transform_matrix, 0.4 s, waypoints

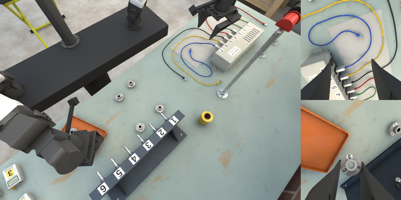R 439 -129 80, 25 21 -94, 55 77 32, 37. L 353 459 144, 0 3 -100, -99 13 1, 75. Camera 635 -35 638, -33 23 -92, 61 79 -2
right matrix: -0.795 0.551 0.251 0.439 0.601 0.770 0.213 -0.129 -0.076 0.320 -0.944 0.080; gripper: 0.037
left matrix: -0.131 -0.991 -0.004 0.353 -0.991 0.131 0.026 0.459 -0.026 0.007 -1.000 0.144; gripper: 0.075

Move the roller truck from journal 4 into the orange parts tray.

right matrix: -0.645 0.762 -0.054 0.418 0.714 0.626 0.313 -0.152 0.273 0.163 -0.948 0.072; gripper: 0.027
left matrix: -0.132 -0.991 -0.004 0.353 -0.991 0.132 0.026 0.459 -0.025 0.008 -1.000 0.144
